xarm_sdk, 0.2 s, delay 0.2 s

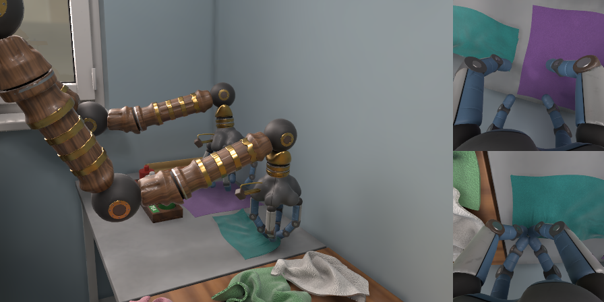R 676 -398 816, 4 2 -100, 85 53 5, 8, tips 0 -15 175, 13 -2 174, -1 12 174, -12 0 173. L 746 -134 866, -2 -21 -98, -67 73 -14, 94, tips 0 58 179, 56 0 179, 0 -56 179, -56 0 179. Base. Camera -47 -1023 1341, 63 72 -30, 76 -65 3
right.set_servo_cartesian([676.0, -398.5, 816.4, 177.1, 0.1, 121.7])
right.set_gripper_position(36)
right.move_thumb(0.0, -15.4, 174.5)
right.move_index(12.6, -1.7, 174.3)
right.move_middle(-1.1, 12.4, 174.1)
right.move_ring(-11.5, 0.3, 173.5)
left.set_servo_cartesian([746.1, -134.1, 866.4, -171.7, -9.1, -138.8])
left.set_gripper_position(410)
left.move_thumb(0.0, 57.6, 178.9)
left.move_index(56.2, 0.1, 179.0)
left.move_middle(0.0, -56.1, 179.0)
left.move_ring(-56.1, 0.1, 179.0)
base.move(0.0, 0.0, 0.0)

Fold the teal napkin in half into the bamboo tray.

right.set_servo_cartesian([676.0, -398.4, 816.4, 177.1, 0.1, 121.7])
right.set_gripper_position(0)
right.move_thumb(0.0, -13.9, 173.7)
right.move_index(8.2, 0.3, 171.0)
right.move_middle(0.2, 8.2, 171.0)
right.move_ring(-8.3, 0.1, 170.9)
left.set_servo_cartesian([743.4, -178.9, 858.1, -170.8, -12.2, -137.5])
left.set_gripper_position(344)
left.move_thumb(0.0, 49.4, 178.8)
left.move_index(48.2, 0.1, 178.9)
left.move_middle(0.0, -48.2, 178.9)
left.move_ring(-48.1, 0.0, 179.0)
base.move(-0.1, 0.0, 0.0)
